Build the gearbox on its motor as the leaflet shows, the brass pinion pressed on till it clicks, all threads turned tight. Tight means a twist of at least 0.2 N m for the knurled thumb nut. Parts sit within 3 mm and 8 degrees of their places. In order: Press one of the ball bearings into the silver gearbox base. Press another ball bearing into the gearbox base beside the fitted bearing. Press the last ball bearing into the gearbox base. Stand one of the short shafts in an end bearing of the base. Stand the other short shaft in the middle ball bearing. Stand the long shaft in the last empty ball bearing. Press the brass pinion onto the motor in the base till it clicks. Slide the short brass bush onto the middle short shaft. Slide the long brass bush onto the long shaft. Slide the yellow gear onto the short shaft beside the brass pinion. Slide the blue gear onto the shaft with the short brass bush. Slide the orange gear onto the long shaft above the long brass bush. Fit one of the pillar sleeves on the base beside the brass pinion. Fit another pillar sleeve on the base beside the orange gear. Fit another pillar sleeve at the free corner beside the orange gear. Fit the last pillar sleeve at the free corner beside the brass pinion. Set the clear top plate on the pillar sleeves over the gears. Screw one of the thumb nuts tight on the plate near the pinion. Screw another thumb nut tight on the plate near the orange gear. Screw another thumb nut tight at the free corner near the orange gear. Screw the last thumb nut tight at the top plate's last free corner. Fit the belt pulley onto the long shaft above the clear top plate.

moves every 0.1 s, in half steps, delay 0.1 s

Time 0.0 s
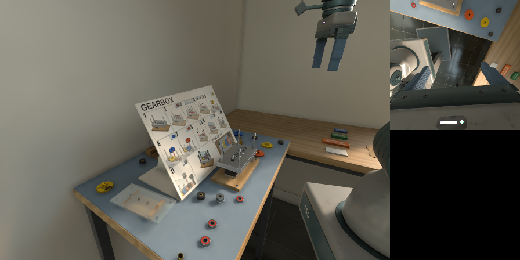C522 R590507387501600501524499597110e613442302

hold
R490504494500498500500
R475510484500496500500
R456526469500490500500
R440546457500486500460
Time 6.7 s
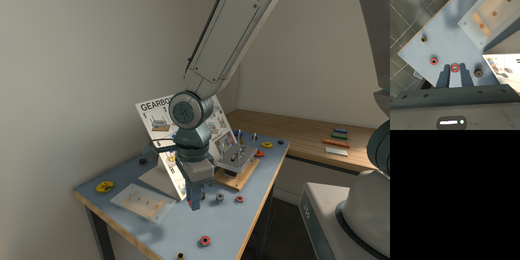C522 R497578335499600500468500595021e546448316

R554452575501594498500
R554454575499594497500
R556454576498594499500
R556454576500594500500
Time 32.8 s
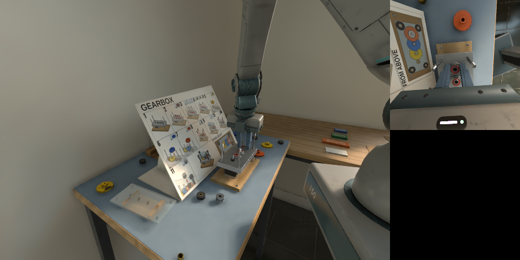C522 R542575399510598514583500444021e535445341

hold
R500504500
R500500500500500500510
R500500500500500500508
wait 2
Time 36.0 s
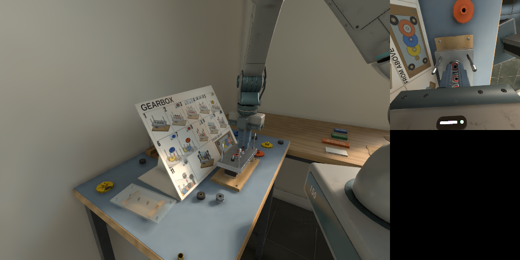C522 R541575398500600501583501444012e542444348

R500512500
R500502500
R497484501
R490462501
R472438503
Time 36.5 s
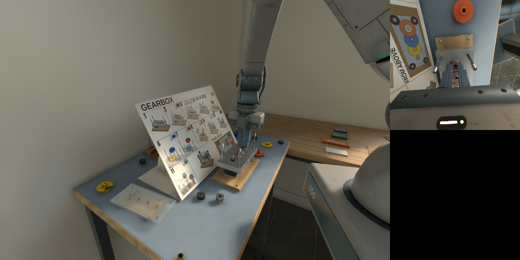C522 R541573398500600500583500444012e543444347

R454424506
R438418508
R431418508
R425420509
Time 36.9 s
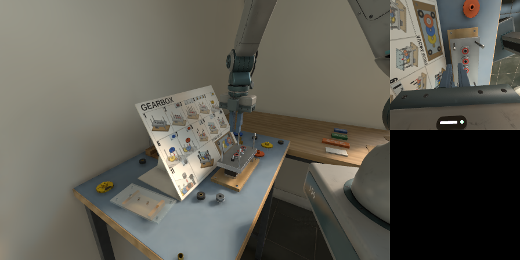C522 R531558399500600500583500444012e544439338

R423422510
R423424510
R423424510500500500514
R421424509
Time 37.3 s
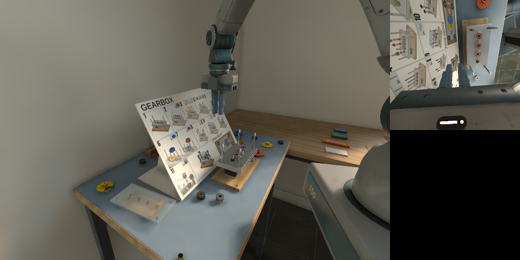C522 R515541401500600501583500444014e543437331

R421424509
R421424509
R423426510
R423434510
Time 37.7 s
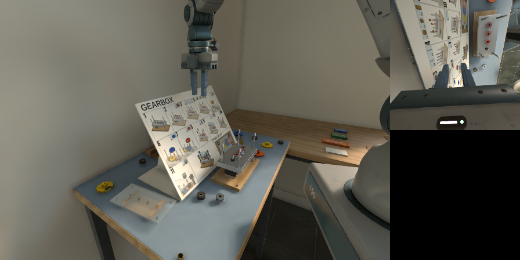C522 R499526403500600501583500444026e540438330

R425444509499498502500
R442470508
R463492505
R482504503
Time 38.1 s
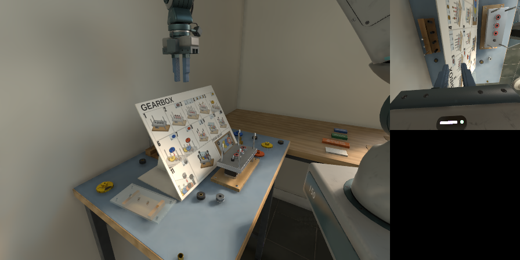C522 R486516404500600500583500445026e534443332

R492502502500500500500
R497502501
hold
hold
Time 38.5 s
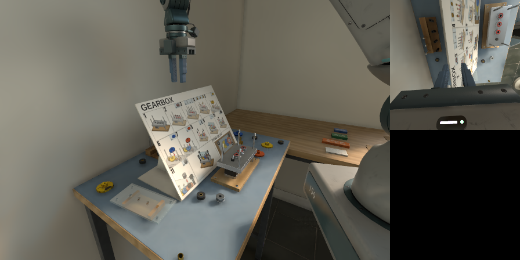C522 R484517405500600500583500444026e533444333

hold
R488504511500484500500
R473512523500464500500
R456524539500438500500
R446532551500420500500
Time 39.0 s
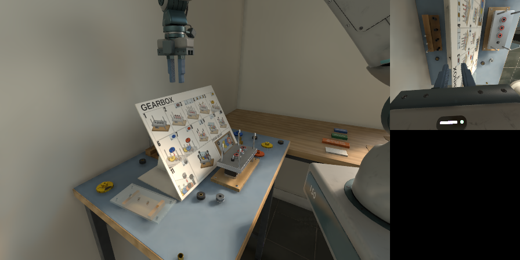C522 R481518406500600500589500454026e531446335

R443540559500408500500
R443548563501404503497e465576573
R450556563501402503500
R457562560501402503500
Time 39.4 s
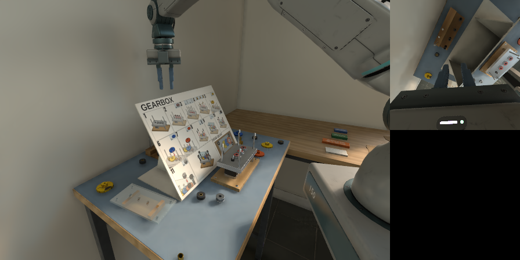C522 R470525418500600500599500514025e525459349

R465570554502402501500
R470580547502406501500
R475590539502434501500
R481594533500466500500
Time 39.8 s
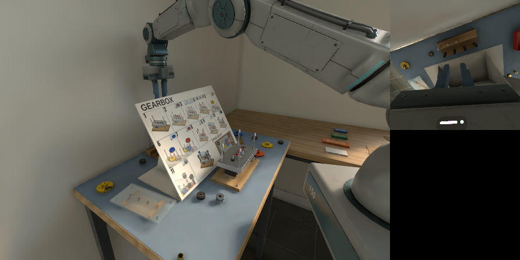C522 R463540429500600500568500573023e521476363

R488590523500488500500
R491580513
R496568507
R499562502
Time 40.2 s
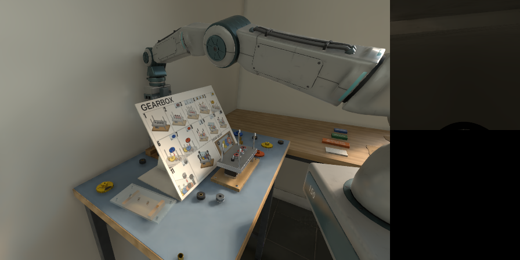C522 R460558434500600500556500583023e519491369

R500552500
R501540498
R500522500
R499510502
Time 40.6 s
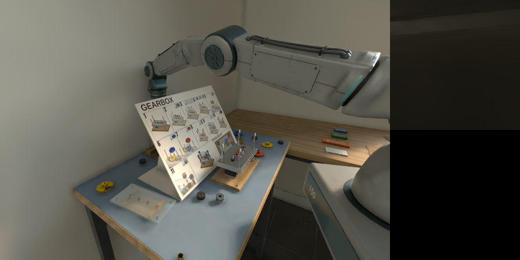C522 R459569434500600500556500583023e518495370

hold
hold
hold
R503514499
R504530500
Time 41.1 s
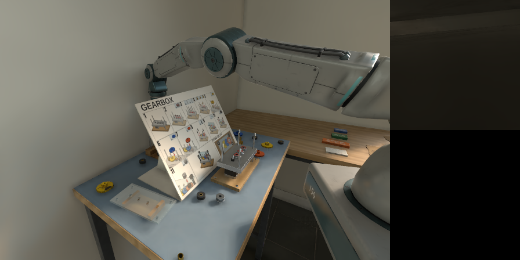C522 R459570434500600500556500583023e517496370

R506540499
R503538499
R500530500
R500518500
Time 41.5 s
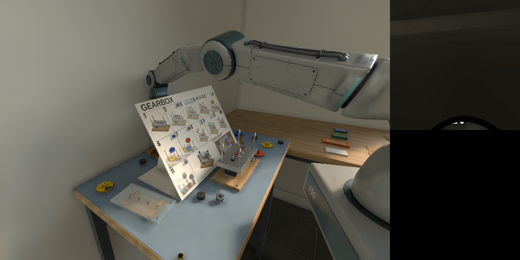C522 R460577434500600500556500583023e517498370

R500508500
hold
R500502500
R500500500500500500477
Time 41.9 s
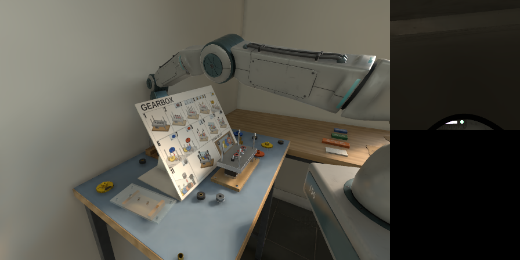C522 R460579434500600500556500583023e517499371

hold
hold
R500500500
R500496500
R500480500
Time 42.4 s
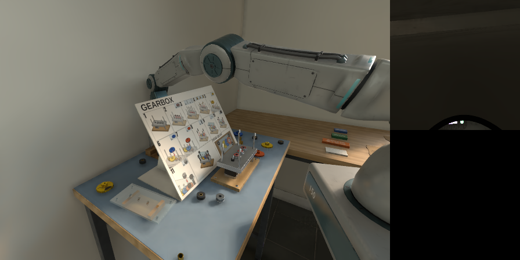C522 R460580434500600500556500583006e517499371

R500460500
R500442500
R500430500
R501414498
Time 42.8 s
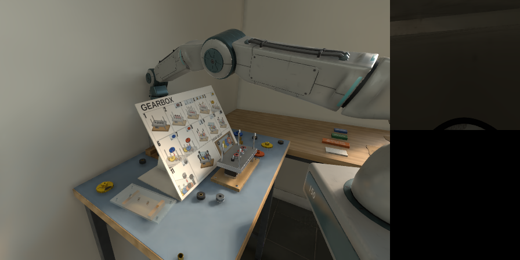C522 R460573434500600500556500583006e517496370

R504400498
R514394485
R524396473
R530394465500506500500
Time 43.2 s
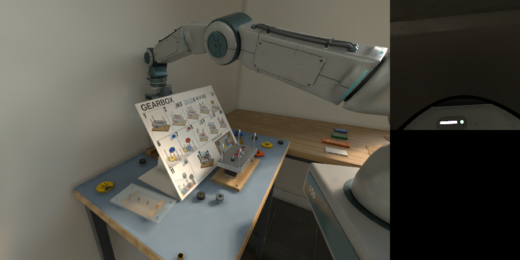C522 R461554433500600500556500583006e520486368

R532396461500514500500e520410454
R532398461498526499500e520422451
R534398462498536499500
R536398462498542499500
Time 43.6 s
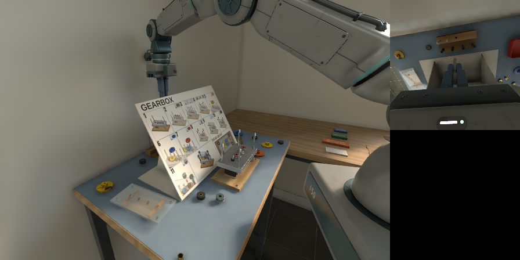C522 R467533426500600500564500577006e524467359

R540400459500542500500
R548406455500540500500
R556420450498540499500
R571460448498542499500
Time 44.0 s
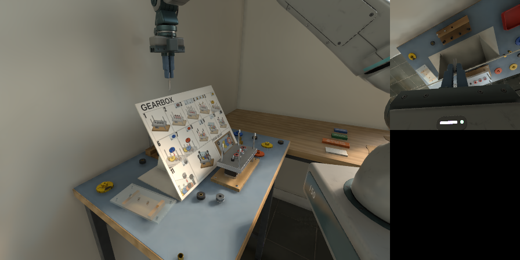C522 R476512418499600501583500556006e531453349

R583502449499542497500
R586538448499540497500
R582558450500540500500
R579572455500542500500
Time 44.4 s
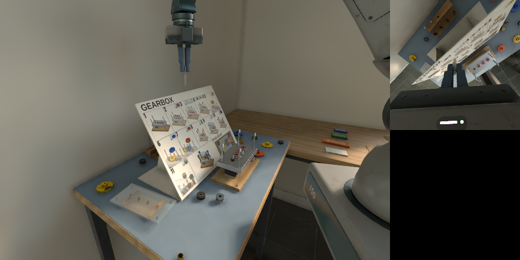C522 R491510407500600500596500529006e542439336

R577574457500542500500
R575576460498540499500
R573578461498540499500
R573580461499542497500
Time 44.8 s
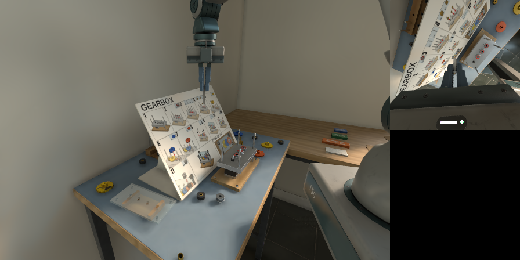C522 R507525398499600500600501500006e550433329

R571580460501542498500
R570582462500540500500
R566584464500540500500
R560586470500540500500
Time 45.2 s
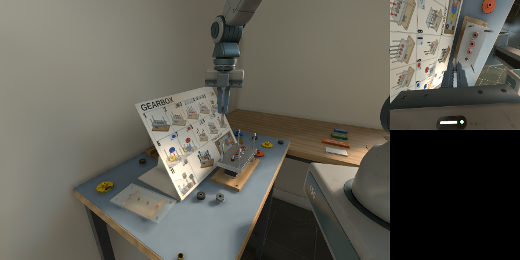C522 R522542390500600500596500471006e553431327

R548582474500536500500
R532566483500528500500
R517546492499518497500
R505524496500510500500
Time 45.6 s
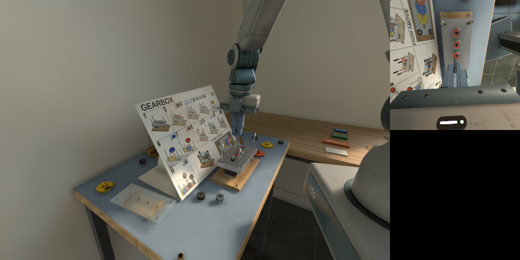C522 R532558385500600500586500448006e550433330

R501512498500504500500
R500504500500502500500
hold
hold
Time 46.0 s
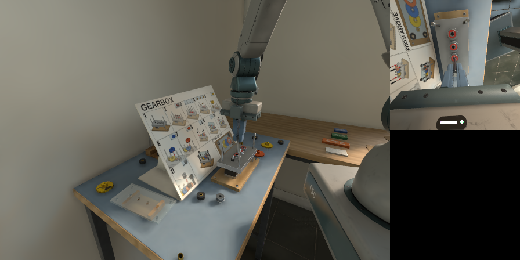C522 R532562385500600500583500444006e547435331

hold
R501502498
R500506500
R500510500
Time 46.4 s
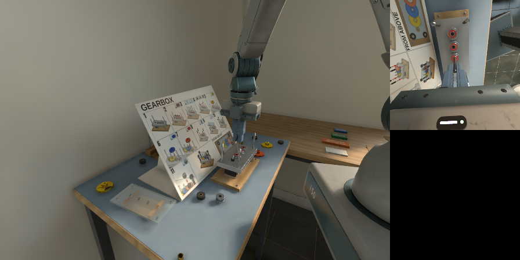C522 R532562385500600500583500444006e547435331

R500510500
R500508500
R498506499
hold
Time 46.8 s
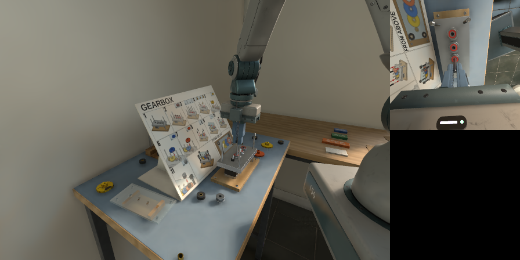C522 R532564385500600500583500444006e546436332

R500502500
hold
hold
R500508500
R500518500
